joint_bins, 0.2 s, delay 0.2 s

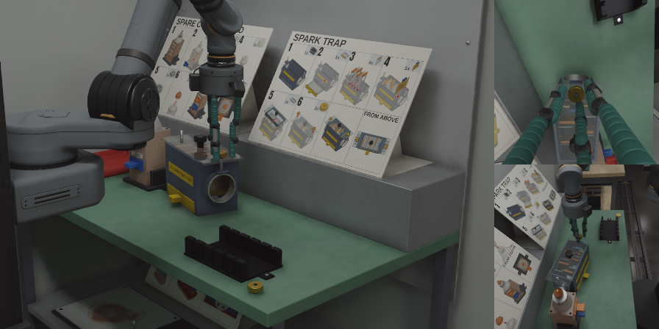R joints 41 -62 30 100 -16 60 -112, 525 33 159, -1 0 -100, -89 -45 1, 36. Torso joints 846. Camera -563 -1228 625, 65 70 -29, 73 -68 1

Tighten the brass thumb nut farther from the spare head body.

140 114 132 121 128 130 54 72 129
